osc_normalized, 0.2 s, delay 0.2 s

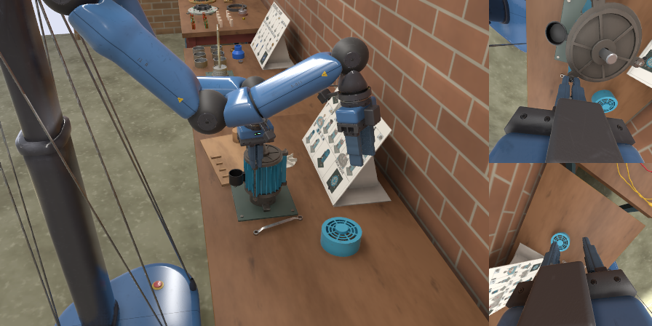R 652 -334 366, 17 -19 -97, -74 -67 0, 46. L 453 -65 196, 0 0 -100, 100 9 0, 8. Base. Camera 284 -1138 906, 11 83 -55, 99 -14 -2

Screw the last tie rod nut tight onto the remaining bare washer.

[0.000, 0.000, 0.000, 0.000, 0.000, 0.000, 0.01, -0.024, 0.012, 0.000, -0.001, -0.002, -0.714, 0.88, 0.000, 0.000, 0.000]
